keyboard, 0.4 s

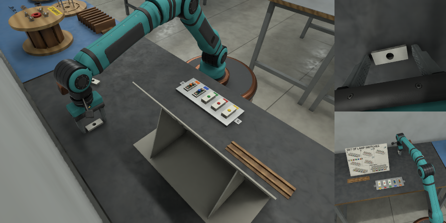R -286 619 509, 0 100 0, -74 0 -67, 78. Base. Camera 636, -1 74 67, 100 1 0

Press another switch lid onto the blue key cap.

> x38
